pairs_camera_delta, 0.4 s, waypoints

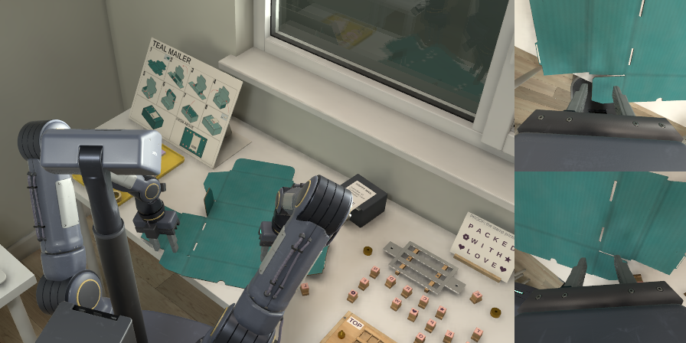R 45 228 1665, -18 69 70, 98 7 19, 49. L -253 207 1722, 17 76 62, 95 4 -30, 44. Base. Camera 1343, 0 -75 -66

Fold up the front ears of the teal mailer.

R: position x=+35 y=+32 z=-7 rotation rx=-4.6 ry=+14.4 rz=+13.0 grip=-5 | L: position x=+0 y=+0 z=+0 rotation rx=+0.0 ry=+0.1 rz=+0.0 | base forward=+0 left=+0 turn_left=+0.0
